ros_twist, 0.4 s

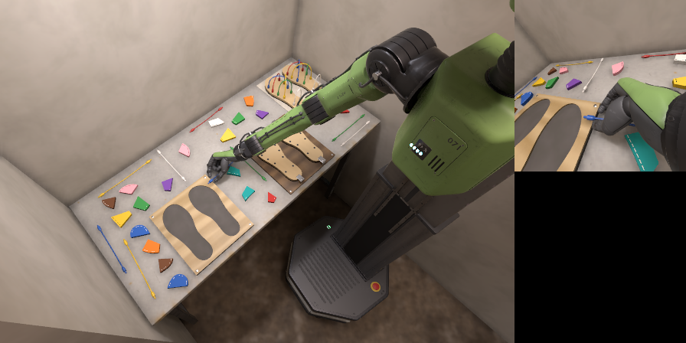R 397 -484 19, 67 32 -67, 28 -95 -16, 7, tips 15 33 124, 15 65 123, 7 43 74, -10 40 66. Base. Camera 582 95 1105, -27 -41 -87, -84 54 1

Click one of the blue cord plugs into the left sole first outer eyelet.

twist: {linear: {x: -0.001, y: -0.001, z: 0.000}, angular: {x: 0.00, y: 0.00, z: 0.00}}
gripper: {position: 0.006}
thumb: {thumb_x: 0.000, thumb_y: 0.000, thumb_z: 0.000}
index: {index_x: 0.001, index_y: -0.007, index_z: 0.005}
middle: {middle_x: 0.000, middle_y: 0.000, middle_z: 0.000}
ring: {ring_x: 0.000, ring_y: 0.000, ring_z: 0.000}
cmd_vel: {linear: {x: 0.000, y: 0.000}, angular: {z: 0.000}}
